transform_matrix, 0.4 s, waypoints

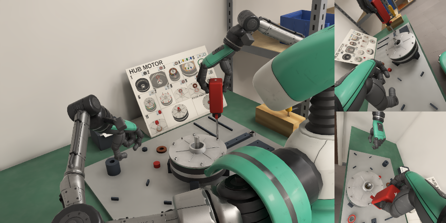R 472 -80 302, -3 0 -100, 59 81 -2, 35, tips 22 22 124, 19 72 125, 4 71 125, -13 69 121, -28 82 110. L 485 236 191, -1 0 -100, -31 95 0, 16, tips 17 -25 106, 17 -69 108, 6 -44 74, -10 -40 66, -21 -39 60. Base. Camera -269 554 742, 76 -46 -46, -56 -83 -9
right matrix: -0.809 0.587 -0.027 0.472 0.587 0.809 0.000 -0.080 0.022 -0.016 -1.000 0.302; gripper: 0.035; thumb: 0.022 0.022 0.124; index: 0.019 0.072 0.125; middle: 0.004 0.071 0.125; ring: -0.013 0.069 0.121; little: -0.028 0.082 0.110
left matrix: -0.952 -0.305 -0.006 0.485 -0.305 0.952 -0.002 0.236 0.007 0.000 -1.000 0.191; gripper: 0.016; thumb: 0.017 -0.025 0.106; index: 0.017 -0.069 0.108; middle: 0.006 -0.044 0.074; ring: -0.010 -0.040 0.066; little: -0.021 -0.039 0.060
base: 0.000 0.000 0.000

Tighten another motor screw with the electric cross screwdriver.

right matrix: -0.925 0.379 -0.026 0.471 0.380 0.925 -0.006 -0.082 0.022 -0.015 -1.000 0.305; gripper: 0.018; thumb: 0.026 0.064 0.106; index: 0.019 0.046 0.117; middle: 0.004 0.059 0.121; ring: -0.013 0.064 0.119
left matrix: -0.952 -0.305 -0.006 0.485 -0.305 0.952 -0.003 0.236 0.006 -0.001 -1.000 0.191
